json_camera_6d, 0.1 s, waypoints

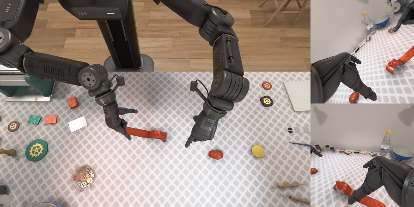R -81 74 564, 64 38 67, -19 92 -35, 59, tips 13 -11 103, 13 86 105, 5 36 62, -8 33 56, -18 33 50. L 120 93 542, -12 31 94, 33 -88 33, 60, tips 13 10 103, 13 -89 104, 5 -37 62, -8 -34 56, -18 -33 50. Camera 698, -1 -36 -93
{"right": {"position": [-0.081, 0.074, 0.564], "rotation": [0.747, -0.098, -0.658, -0.187, 0.918, -0.349], "gripper": 0.059, "thumb": [0.013, -0.011, 0.103], "index": [0.013, 0.086, 0.105], "middle": [0.005, 0.036, 0.062], "ring": [-0.008, 0.033, 0.056], "little": [-0.018, 0.033, 0.050]}, "left": {"position": [0.120, 0.093, 0.542], "rotation": [-0.935, -0.354, -0.005, 0.332, -0.882, 0.335], "gripper": 0.060, "thumb": [0.013, 0.010, 0.103], "index": [0.013, -0.089, 0.104], "middle": [0.005, -0.037, 0.062], "ring": [-0.008, -0.034, 0.056], "little": [-0.018, -0.033, 0.050]}}

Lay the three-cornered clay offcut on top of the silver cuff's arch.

{"done": true}
